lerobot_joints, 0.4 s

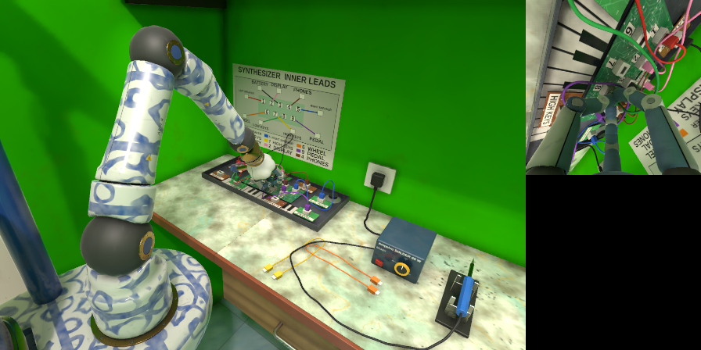R joints -37 29 -20 115 65 2 -51, 599 165 930, 60 9 -79, 79 11 61, 3, tips 0 -4 142, 12 2 145, -12 3 145. Torso joints 524. Base. Camera -34 -445 1427, 61 63 -47, 73 -68 3
{"j1.pos": -36.7, "j2.pos": 29.0, "j3.pos": -20.1, "j4.pos": 115.1, "j5.pos": 65.0, "j6.pos": 1.7, "j7.pos": -50.6, "grip.pos": 2, "thumb_x.pos": 0.0, "thumb_y.pos": -3.6, "thumb_z.pos": 142.0, "index_x.pos": 12.0, "index_y.pos": 2.3, "index_z.pos": 145.2, "middle_x.pos": -12.3, "middle_y.pos": 2.7, "middle_z.pos": 144.8, "t1.pos": 523.7, "forward.pos": 0.0, "left.pos": 0.0, "turn_left.pos": 0.0}

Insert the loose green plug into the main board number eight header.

{"j1.pos": -32.1, "j2.pos": 29.6, "j3.pos": -14.8, "j4.pos": 114.9, "j5.pos": 64.7, "j6.pos": -0.6, "j7.pos": -51.5, "grip.pos": 0, "thumb_x.pos": 0.0, "thumb_y.pos": 1.4, "thumb_z.pos": 139.1, "index_x.pos": -7.1, "index_y.pos": -3.8, "index_z.pos": 134.1, "middle_x.pos": 6.7, "middle_y.pos": -3.4, "middle_z.pos": 134.8, "t1.pos": 523.5, "forward.pos": 0.0, "left.pos": 0.0, "turn_left.pos": 0.0}
